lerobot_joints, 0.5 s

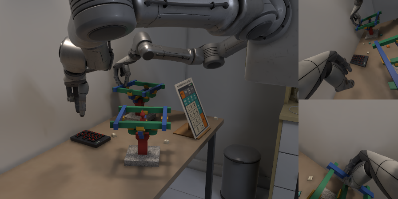R joints 53 24 -49 86 27 -77 51, 759 -69 957, 1 -2 -100, 99 13 0, 9, tips 16 36 134, 26 61 136, 7 61 136, -12 47 60. L joints 50 87 -72 122 64 -32 25, 575 355 979, 0 0 -100, -82 57 0, 25, tips 15 -30 134, 25 -71 135, 7 -71 135, -11 -43 71. Torso joints 792. Base. Camera -129 960 1288, 55 -78 -29, -82 -58 0
{"right_j1.pos": 52.9, "right_j2.pos": 24.4, "right_j3.pos": -49.4, "right_j4.pos": 85.7, "right_j5.pos": 26.5, "right_j6.pos": -77.0, "right_j7.pos": 50.7, "right_grip.pos": 9, "right_thumb_x.pos": 16.2, "right_thumb_y.pos": 36.2, "right_thumb_z.pos": 134.3, "right_index_x.pos": 25.6, "right_index_y.pos": 61.4, "right_index_z.pos": 135.5, "right_middle_x.pos": 6.7, "right_middle_y.pos": 61.3, "right_middle_z.pos": 135.7, "right_ring_x.pos": -11.5, "right_ring_y.pos": 46.9, "right_ring_z.pos": 60.2, "left_j1.pos": 50.3, "left_j2.pos": 87.2, "left_j3.pos": -71.7, "left_j4.pos": 122.2, "left_j5.pos": 64.1, "left_j6.pos": -32.3, "left_j7.pos": 24.7, "left_grip.pos": 24, "left_thumb_x.pos": 15.1, "left_thumb_y.pos": -29.8, "left_thumb_z.pos": 134.5, "left_index_x.pos": 25.2, "left_index_y.pos": -70.8, "left_index_z.pos": 135.3, "left_middle_x.pos": 6.9, "left_middle_y.pos": -71.2, "left_middle_z.pos": 134.9, "left_ring_x.pos": -11.0, "left_ring_y.pos": -43.4, "left_ring_z.pos": 71.1, "t1.pos": 791.7, "forward.pos": 0.0, "left.pos": 0.0, "turn_left.pos": 0.0}

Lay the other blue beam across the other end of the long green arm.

{"right_j1.pos": 52.6, "right_j2.pos": 24.5, "right_j3.pos": -49.5, "right_j4.pos": 85.9, "right_j5.pos": 26.3, "right_j6.pos": -76.9, "right_j7.pos": 50.8, "right_grip.pos": 0, "right_thumb_x.pos": 18.1, "right_thumb_y.pos": 51.7, "right_thumb_z.pos": 129.7, "right_index_x.pos": 23.7, "right_index_y.pos": 53.6, "right_index_z.pos": 133.0, "right_middle_x.pos": 6.1, "right_middle_y.pos": 52.6, "right_middle_z.pos": 131.8, "right_ring_x.pos": -11.6, "right_ring_y.pos": 47.0, "right_ring_z.pos": 60.2, "left_j1.pos": 50.3, "left_j2.pos": 87.2, "left_j3.pos": -71.7, "left_j4.pos": 122.2, "left_j5.pos": 64.1, "left_j6.pos": -32.3, "left_j7.pos": 24.7, "left_grip.pos": 25, "left_thumb_x.pos": 15.0, "left_thumb_y.pos": -29.5, "left_thumb_z.pos": 134.5, "left_index_x.pos": 25.2, "left_index_y.pos": -70.8, "left_index_z.pos": 135.3, "left_middle_x.pos": 6.9, "left_middle_y.pos": -71.3, "left_middle_z.pos": 134.9, "left_ring_x.pos": -11.1, "left_ring_y.pos": -43.8, "left_ring_z.pos": 70.5, "t1.pos": 791.8, "forward.pos": 0.0, "left.pos": 0.0, "turn_left.pos": 0.0}
